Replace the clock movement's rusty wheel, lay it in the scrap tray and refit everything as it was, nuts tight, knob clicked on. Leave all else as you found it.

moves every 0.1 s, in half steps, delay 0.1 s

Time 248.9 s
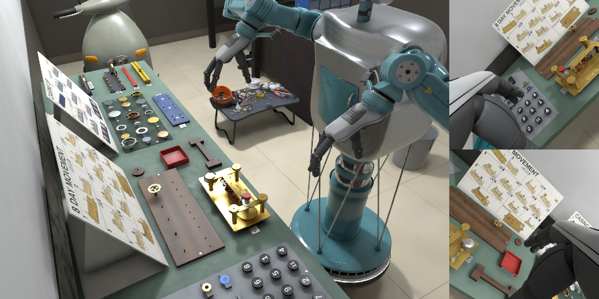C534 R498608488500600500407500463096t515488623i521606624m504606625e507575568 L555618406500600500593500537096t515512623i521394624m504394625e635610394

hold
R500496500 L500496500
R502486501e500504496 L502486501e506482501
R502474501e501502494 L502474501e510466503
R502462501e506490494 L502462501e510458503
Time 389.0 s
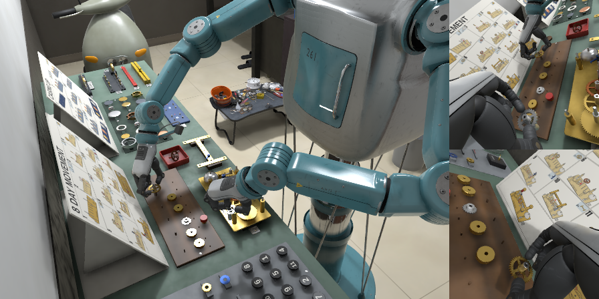C534 R441668443515599494460500408019t517522607i517570608m506543574e479584517 L495645397505599515596500472014t517474607i518435608m506455563e584598358

Rt500499500i500499499
Rt499502499i500497498m500500498
Rt500504499m500500497
Rt500504499i500497499m500500497
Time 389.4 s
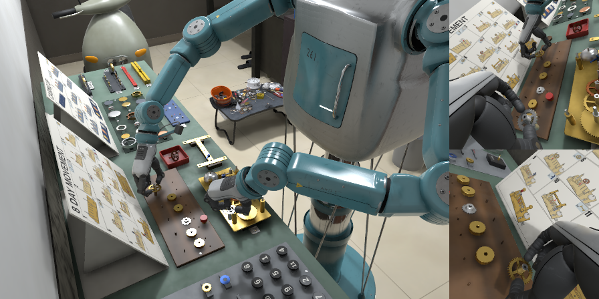C534 R441668443515599494460500408018t517522606i517567607m506543574e479584517 L495645397505599515596500472014t517474607i518435608m506455563e584598358

Rt501504499i501495499m500500497
R500494500t500504499i501495499m500500497
R500488500m500500497
R500482500m500500497
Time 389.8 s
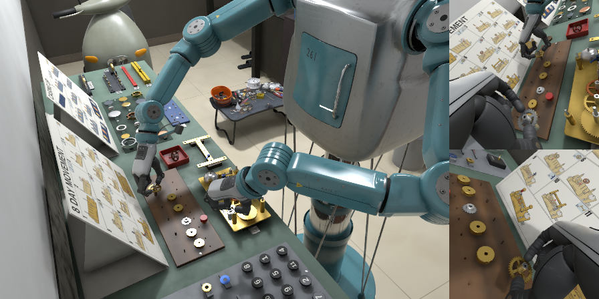C534 R441668443515599494460500408017t517523607i517567608m506544570e479583517 L495645397505599515596500472014t517474607i518435608m506455563e584598358

R501480498
R500474500m500500497
R500470500
R500478500m500500497
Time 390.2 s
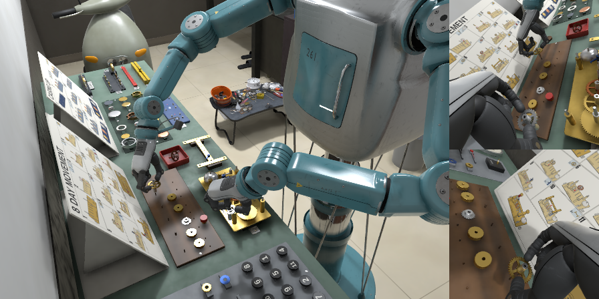C534 R441663443515599494460500408017t517523607i517567608m506544566e477580519 L495645397505599515596500472014t517474607i518435608m506455563e584598358

hold
hold
Rm500501499
hold
R500486500e494484501
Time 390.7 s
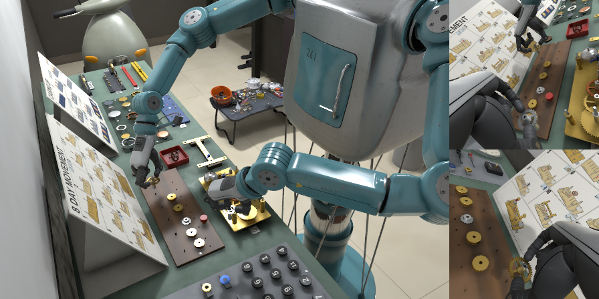C534 R441661443515599494460500408017t517523607i517567608m506544563e476578520 L495645397505599515596500472014t517474607i518435608m506455563e584598358

R500464500e489466509
R508450498500504500500e484446516
R529454496500510500500e482428512
R543458494500516500500
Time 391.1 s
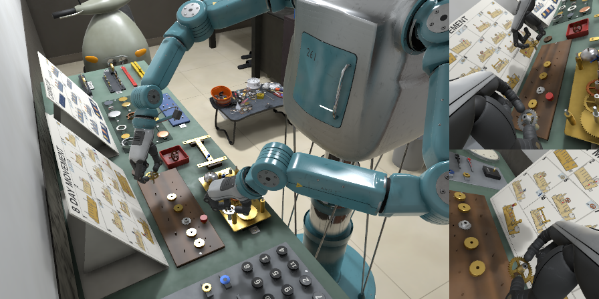C534 R442654443515599493459500409017t517523607i517567608m506545563e474571522 L495645397505599515596500472014t517474607i518435608m506455563e584598358

R543470498500516500500e489408478
R537486499501514498500e497434473
R537500499501510496500e500484500
R534502497499510497500
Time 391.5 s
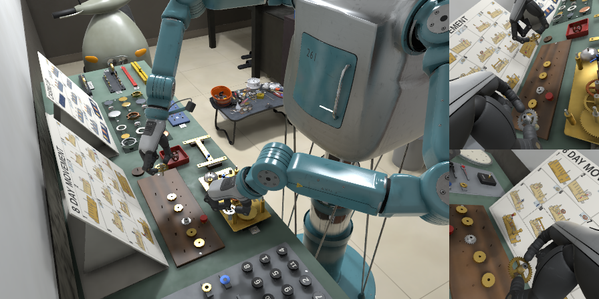C534 R450648442513599492450500413017t517523607i517567608m506545563e472554519 L495645397505599515596500472014t517474607i518435608m506455563e584598358

R530502499501512498500
R526498498500512500500
R525498495499510502500
R541502497500516500500
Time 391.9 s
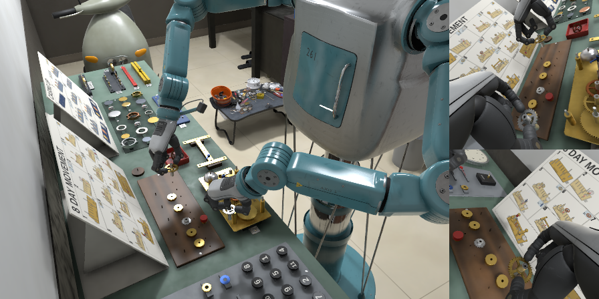C534 R457648441514599491444501417017t517524607i517567608m506545563e472560525 L495645397505599515596500472014t517474607i518435608m506455563e584598358

R571502496500526500500
R593500492500534500500
R600498489499538502500
R603500489500538500500
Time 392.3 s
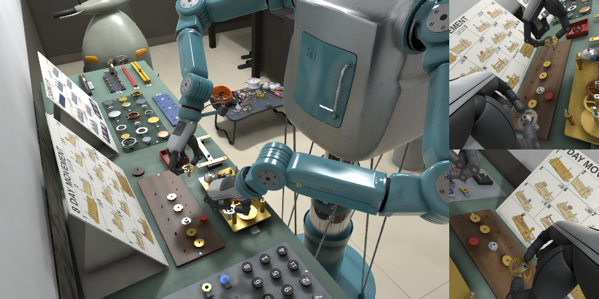C534 R470648440512599489430501428017t517524607i517567608m506545563e474570529 L495645397505599515596500472014t517474607i518435608m506455563e584598358

R602500490500536500500e515550454
R589504491500532500500e518546447
R568512494500526500500e518542454
R541518497500516500500
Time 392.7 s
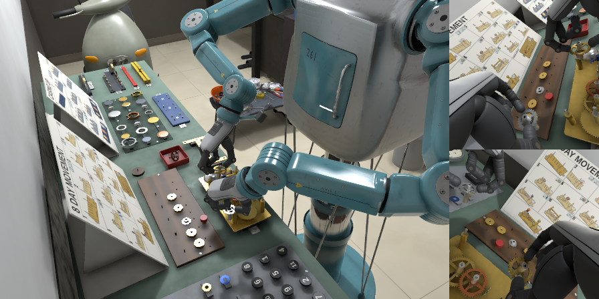C534 R491648438509599485414500449017t517524607i517567608m506545563e477581521 L495645397505599515596500472014t517474607i518435608m506455563e584598358

R517520500
R504516501
R500510500
R500504500502500501500
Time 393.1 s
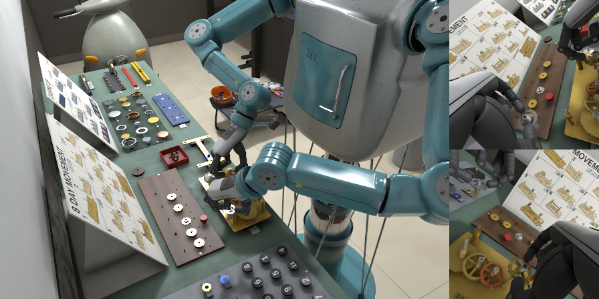C534 R496652437508599485411500455017t517524607i517567608m506545563e480586518 L495645397505599515596500472014t517474607i518435608m506455563e584598358

hold
hold
R499502502
R497506501
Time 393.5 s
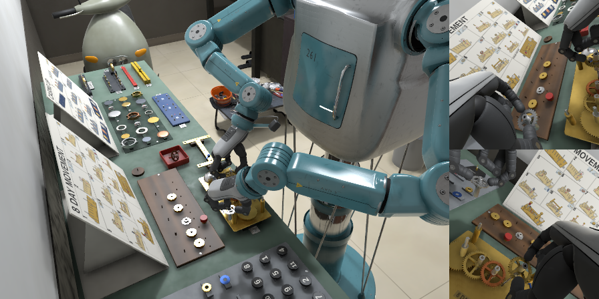C534 R496652437507599485411500455017t517524607i517567608m506545563e480586517 L495645397505599515596500472014t517474607i518435608m506455563e584598358

R498508499
R500508500
hold
hold
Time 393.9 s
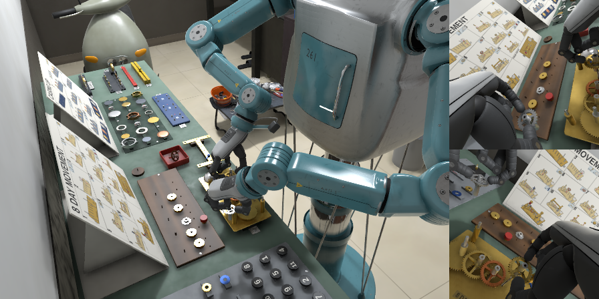C534 R496653437507599485411499455017t517524607i518567608m506545563e480587517 L495645397505599515596500472014t517474607i518435608m506455563e584598358

hold
R501500503
R501498503
R499500502
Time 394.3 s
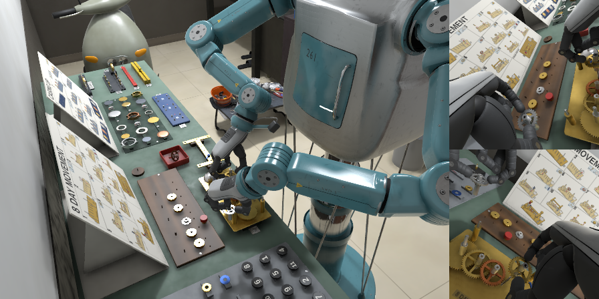C534 R496653437507599485411500455017t517524607i517567608m506545563e480587518 L495645397505599515596500472014t517474607i518435608m506455563e584598358

R500504500
hold
hold
R501500498
R503496495
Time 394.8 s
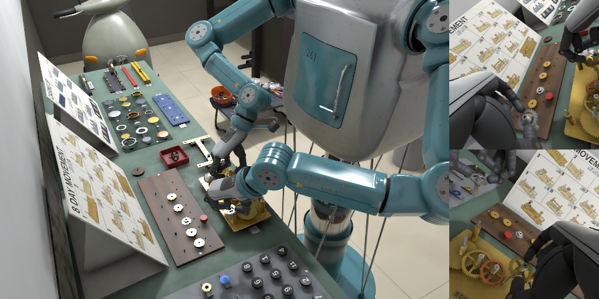C534 R496653437507599485411500455017t517524607i517568608m506545563e480587518 L495645397505599515596500472014t517474607i518435608m506455563e583598358

R503500495
R501506498
hold
hold
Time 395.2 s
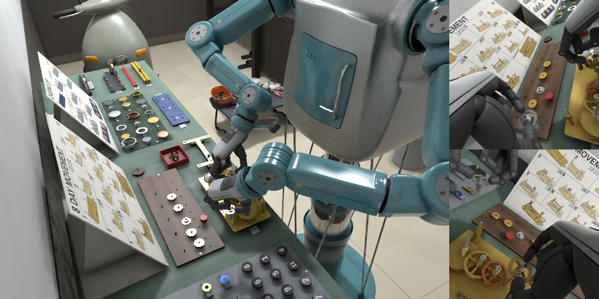C534 R496653437507599485411500455017t517524607i517567608m506545563e480587517 L495645397505599515596500472014t517474607i518435608m506455563e584598358

R497500501
R496498502
R496500502
R499504502
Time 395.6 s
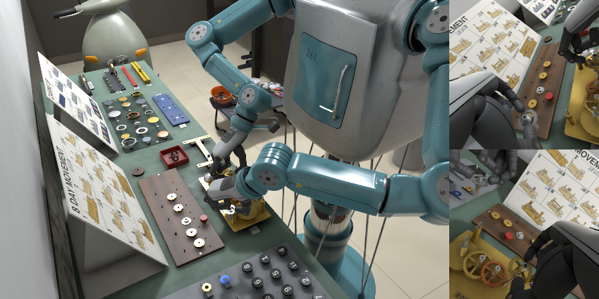C534 R496653437507599485411500455017t517524607i517567608m506545563e480587517 L495645397505599515596500472014t517474607i518435608m506455563e584598358

R500506500
hold
hold
R503500502
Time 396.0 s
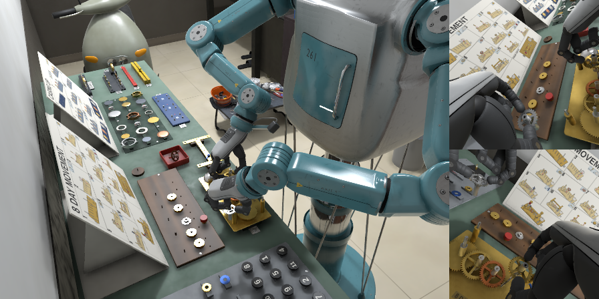C534 R496653437507599485411500455017t517524607i517568608m506545563e480587518 L495645397505599515596500472014t517474607i518435608m506455563e583598358

R505498503
R504500501
R502504501
hold
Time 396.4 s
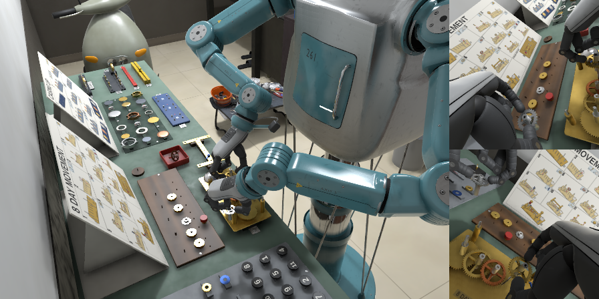C534 R496653437507599485411500455017t517524607i517567608m506545563e480587518 L495645397505599515596500472014t517474607i518435608m506455563e584598358

R500502500
hold
hold
hold
R500508500e499498497
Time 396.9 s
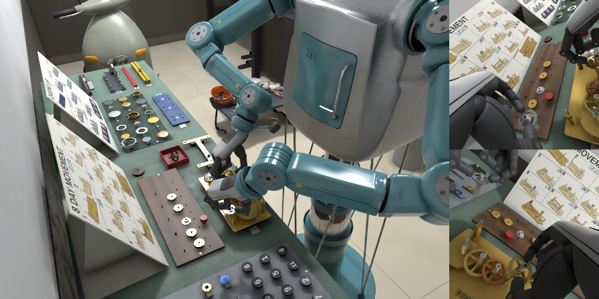C534 R497654437507599485411500455017t517524607i517567608m506545563e481588518 L495645397505599515596500472014t517474607i518435608m506455563e584598358

R500516500e502502497
R500524500e507508497
R502530501e508514498
R500532500e508514498
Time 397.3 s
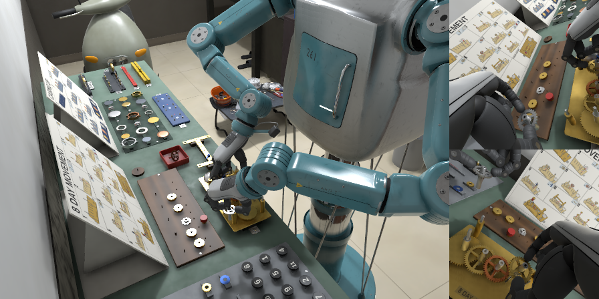C534 R497658437507599485411500455017t517524607i517568608m506545563e481588517 L495645397505599515596500472014t517474607i518435608m506455563e584598358

R502530501
R502524501
R502518501
Rt499502498i501495498m500500501
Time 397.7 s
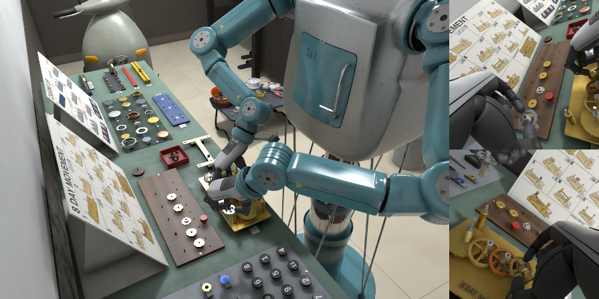C534 R496664437507599485411500455017t517524607i517568608m506545563e483591517 L495645397505599515596500472014t517474607i518435608m506455563e584598358

hold
hold
R500500500t500501499i500497499
Rt501500500i500499500m500500499
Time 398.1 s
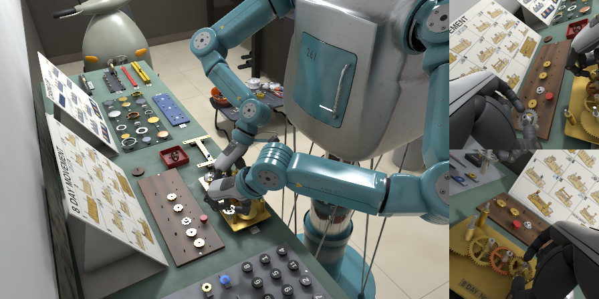C534 R497664437507599485411500455017t517524607i518568608m506545564e483592517 L495645397505599515596500472014t517474607i518435608m506455563e584598358

Rt500499500i500501500
Rt500498500i500502500
Rt500497500i500503500
Rt499496500i499505500m500500501
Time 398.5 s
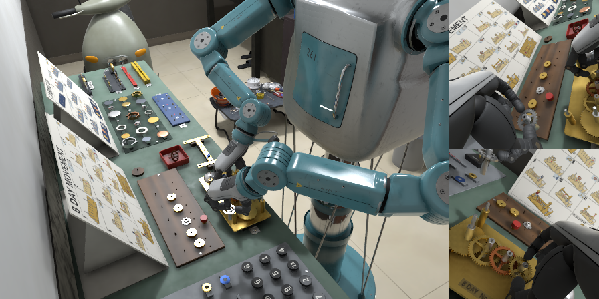C534 R497664437507599485411500455019t517523607i517570609m506545563e483592517 L495645397505599515596500472014t517474607i518435608m506455563e584598358

R500500500i499505499m500499506
Ri499503499m500498507
Rm500499507
Rm500500506
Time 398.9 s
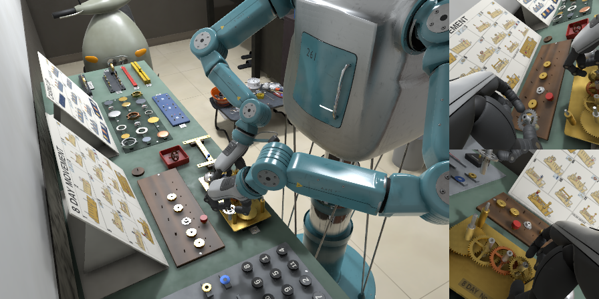C534 R497664437507599485411500455024t516519607i516574608m506543569e483592517 L495645397505599515596500472014t517474607i518435608m506455563e584598358

hold
hold
R500486500
R500472500m500500501
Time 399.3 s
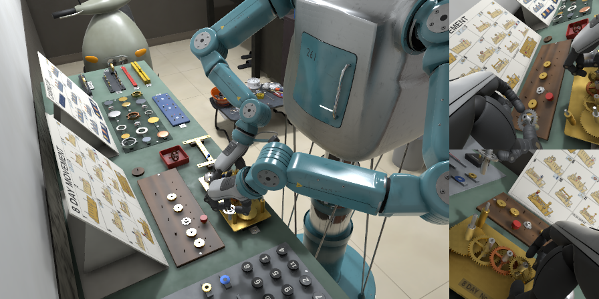C534 R497664437507599485411500455024t516519607i516574608m506543573e483592517 L495645397505599515596500472014t517474607i518435608m506455563e584598358

R500464500
R498460503e486476503
R491450520502500501500
R482448543503500502500 L499500504500498500500
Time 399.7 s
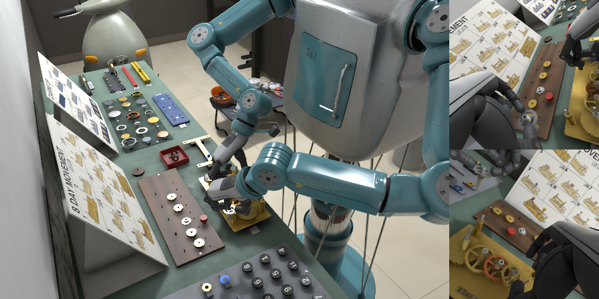C534 R496656438507599485411500455024t516519607i516574608m506543574e481589518 L495645397505599515596500472014t517474607i518435608m506455563e584598358

R473466571505502503500 L499500529500486500500
R463486591507502505500e489468582 L500502556500474500500
R462498600507500505500e495466591 L500502573500466500500
R460502599505500506500e505468594 L498500577500464500500
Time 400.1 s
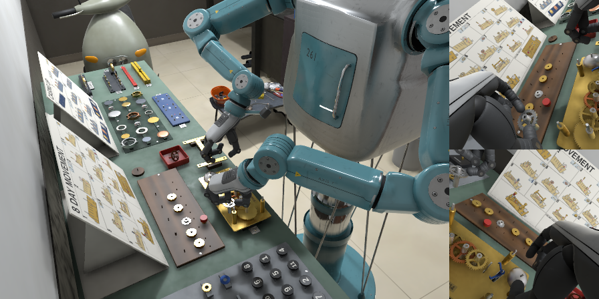C534 R490650454504599489410499456024t516519607i516574608m506543574e478582531 L495646405503599516599500484014t517474607i518435608m506455563e583601360

R460502599507500507500e513468594 L498500579500462500500
R460500599508502506500e520466594 L498502579500462500500
R460500599508502506500e528468593 L498502579500462500500
R461504597507500505500e534466587 L497500578500460500500
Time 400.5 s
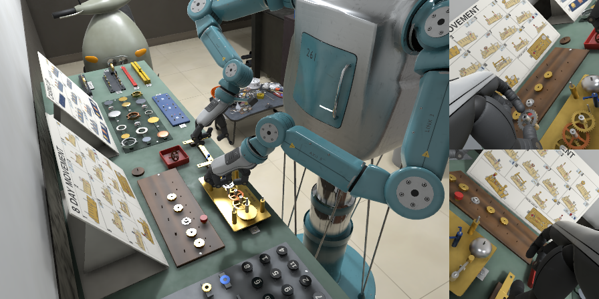C534 R482650475499600494410497456024t516519607i516574608m506543574e481575551 L495646422499599516599499512014t517474607i518435608m506455563e579611372

R467520586505500506500e533476572 L498502579500460500500
R471540573504502505500 L498504577499464502500
R484554545503502502500 L498514562499472502500
R494552515 L499522543500480500500
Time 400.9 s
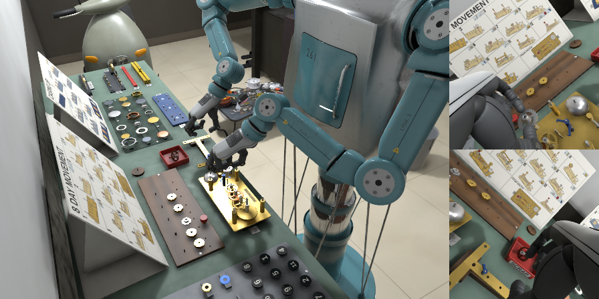C534 R475656493496600497410495456024t516519607i516574608m506543574e488570566 L494647438494599515592500538014t517474607i518435608m506455563e574618391

R500534500 L501526520500488500500
L501522506
L500512500
hold
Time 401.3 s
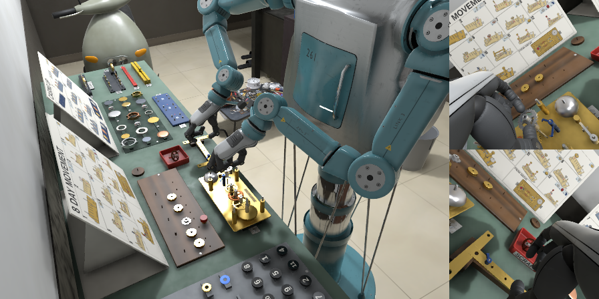C534 R474661494496600498410495457024t516519607i516574608m506543574e488573565 L494651442493599515589500545014t517474607i518435608m506455563e573621398

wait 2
Rt500500501i500501502m500500501 L500500500
Rt501496508i500507510m499501511
Rt501486515i501519516m498512532
Rt500475516i505526514m499542547
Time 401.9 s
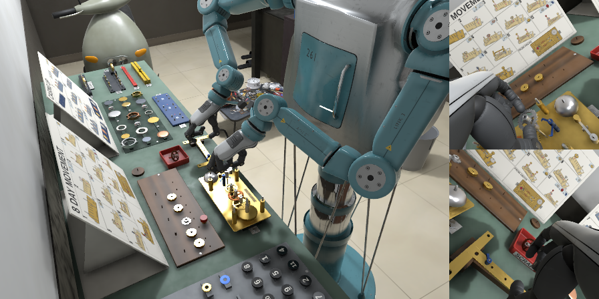C534 R475661493496600498410495457026t516518609i516577611m506543577e488573565 L494652442493599515589500545014t517474607i518435608m506455563e574621398

Rt499475509i507521506m501555539
Ri506508501m502550518
Rt499492498i504503499m502529502
hold
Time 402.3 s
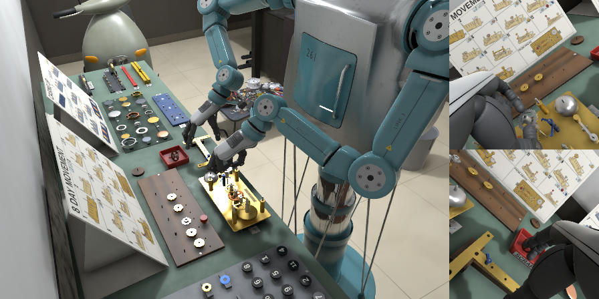C534 R475661493496600498410495457091t516492624i522602626m506594626e488573565 L494652442493599515589500545014t517474607i518435608m506455563e574621398

Ri501506498
hold
hold
hold
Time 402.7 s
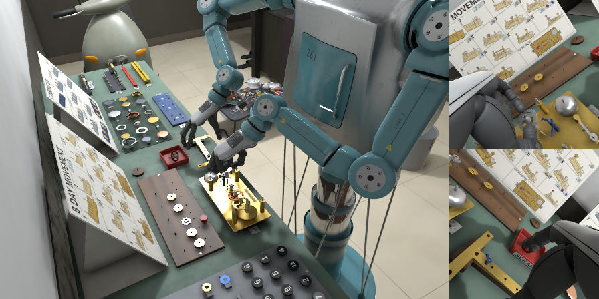C534 R475661493496600498410495457096t516488623i524603625m507606625e488573565 L494652442493599515589500545014t517474607i518435608m506455563e574621398

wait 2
Rt500511501i500495500m500493500 L500504500
Rt500516501i500489500m500488500 L500506500
Rt499516501i500490500m500487501 L500508500
Rt499513500m500487500 L500506500
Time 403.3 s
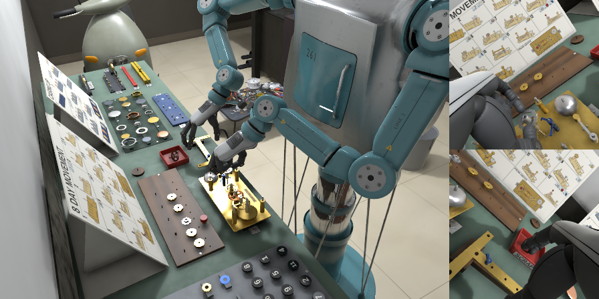C534 R475661493496600498410495457081t516500624i523594627m507597625e488573565 L494652442493599515589500545014t517474607i518435608m506455563e574621398

Rt500514500i500494499m500488500 L500504500
Rt500514500i500490500m500488500
Rt500513500i500489500m500488500
Rt500510500i500489500m500488500
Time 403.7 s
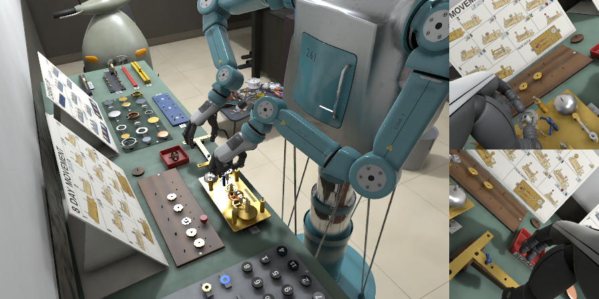C534 R475661493496600498410495457053t515516624i523585626m507582625e488573565 L494653442493599515589500545014t517474607i518435608m506455563e574621398

Rt500509500i500488500m500488500
Ri500488500m500490500
Rt500502500i500493500m500495500
Rt500502500i500494500m500497500
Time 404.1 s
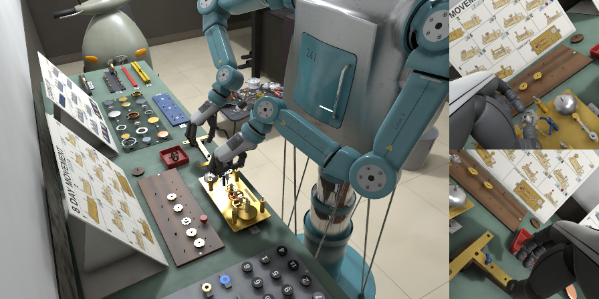C534 R475661493496600498410495457029t515526624i524571626m507569625e488573565 L494653442493599515589500545014t517474607i518435608m506455563e574621398

Rt500502499i500498499
Rt500501500i500498500 L500508500e496496495
Rt500502500i500498500m500499500 L500516500
Rt501505499i500497500m500497499 L500524500
